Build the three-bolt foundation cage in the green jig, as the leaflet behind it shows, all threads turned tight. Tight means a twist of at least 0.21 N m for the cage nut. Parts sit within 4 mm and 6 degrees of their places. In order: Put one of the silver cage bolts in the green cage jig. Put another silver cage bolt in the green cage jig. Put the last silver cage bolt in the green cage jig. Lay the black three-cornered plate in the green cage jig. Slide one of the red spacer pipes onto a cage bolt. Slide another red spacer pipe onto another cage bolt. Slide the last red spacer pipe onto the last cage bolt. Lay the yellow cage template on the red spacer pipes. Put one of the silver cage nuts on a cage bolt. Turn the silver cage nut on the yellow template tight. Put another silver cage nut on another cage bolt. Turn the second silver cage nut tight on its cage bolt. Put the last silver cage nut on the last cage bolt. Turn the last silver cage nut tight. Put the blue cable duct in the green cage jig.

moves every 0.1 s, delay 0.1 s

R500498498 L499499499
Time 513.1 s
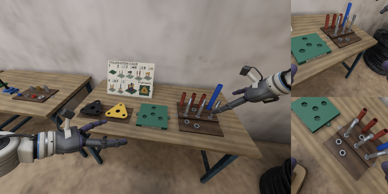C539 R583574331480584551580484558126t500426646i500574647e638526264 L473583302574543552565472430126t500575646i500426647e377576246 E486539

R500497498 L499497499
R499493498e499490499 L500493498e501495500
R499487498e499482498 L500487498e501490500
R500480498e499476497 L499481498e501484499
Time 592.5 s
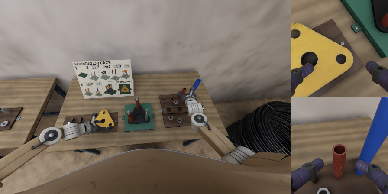C558 R572660359514554583599500483048t500467646i500532647e584609250 L435678307531585542590488458080t500549646i500452646e387594233 E495557

R501500501i500499500 L501500500
R501504507t500506499i500490498 L501507502
R503508514t500505500i500495500 L502515504
R503509516 L502517505
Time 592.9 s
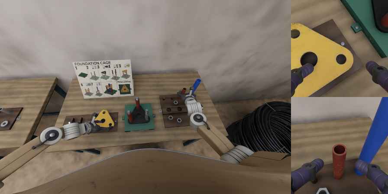C557 R573661361514554583599500483045t500469646i500530646e583609251 L435679307531585542590488458080t500549646i500452646e388595233 E495557

R503508514t500508498i500489497 L503515505
R502507511t500501500i500499500 L502512504
R502506509i500502501 L502510503
R502503505 L501509502
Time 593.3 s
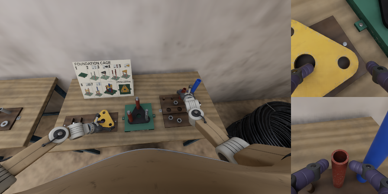C558 R574665367514554583599500483028t500476645i500521645e580608258 L436686309531585542590487458080t500549646i500452646e392598236 E495557

R501501502t500505501i500497501 L502508502e505502507
Rt500510500i500490500 L501504501e503501506
Rt500506498i500489497 L500502500e502501504
Rt500504500i500496500 L500501499e502501502
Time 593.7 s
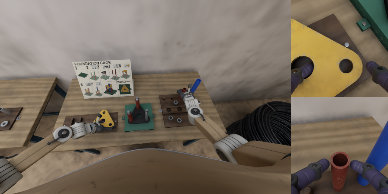C558 R574666369514554583599500483024t500480646i500521647e579607260 L436689311531585542590488458080t500549646i500453646e394599238 E495557

Rt500509497i500487495 Le501500502
Rt500521492i500473488
Rt500530485i500459476 Lt500494500i500506500
Lt500488500i500512500
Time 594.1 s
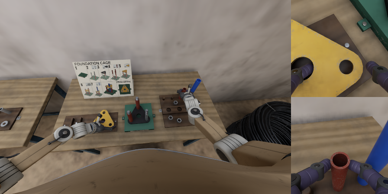C558 R574666369514555583599500483021t500482646i500519646e579607260 L437690311531585543590488458079t500549646i500453646e394599238 E495557

Ri500459476 Li500512500
Rt500527486 Lt500500501i500501500
Ri500460477 L500499499t500496500i500508500
Lt500490499i500516498
Lt500485498i500520497
